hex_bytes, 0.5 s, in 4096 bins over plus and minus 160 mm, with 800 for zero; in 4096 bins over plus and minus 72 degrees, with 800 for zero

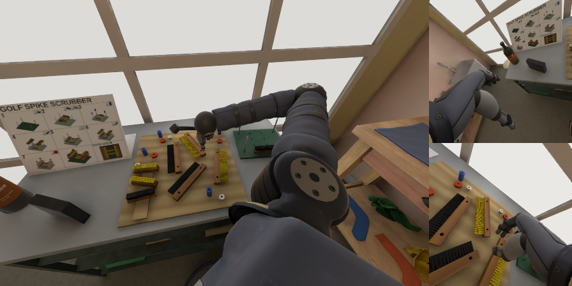R -52 464 463, 0 100 0, -11 0 99, 28, tips 15 25 124, 24 68 125, 7 68 125, -10 40 66, -21 39 59. L -463 142 -108, 0 100 0, 79 0 -61, 96, tips 15 12 123, 21 -106 124, 4 -106 125, -13 -107 122, -28 -104 102. Base. Head -52 44. Camera 604, 0 70 71, 100 0 0

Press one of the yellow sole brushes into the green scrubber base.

E0E7628EE8067FF7F9B68800800800800800800800800800800800800800800800800800800800800800000800800800800800800800800800800800800800800800800800800800800
